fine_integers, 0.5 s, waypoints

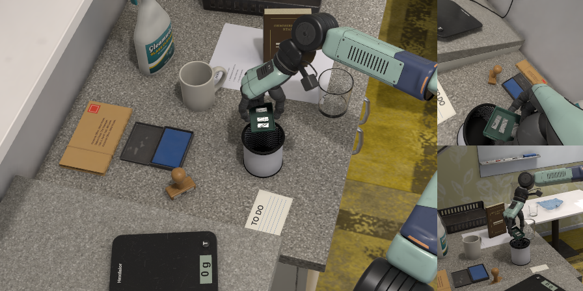R 300 -402 969, -2 7 -100, 97 26 0, 32, tips 16 14 124, 15 76 125, 6 45 65, -10 42 57, -22 41 52. Camera 183 578 2203, 13 -58 -80, -99 -15 -5
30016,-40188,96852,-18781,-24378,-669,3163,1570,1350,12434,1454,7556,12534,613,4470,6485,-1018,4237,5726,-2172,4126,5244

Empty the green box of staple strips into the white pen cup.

30185,-40234,97046,-19430,-27640,3134,1689,1535,2144,12344,1606,6797,12451,615,4478,6487,-1028,4258,5695,-2126,4084,5278
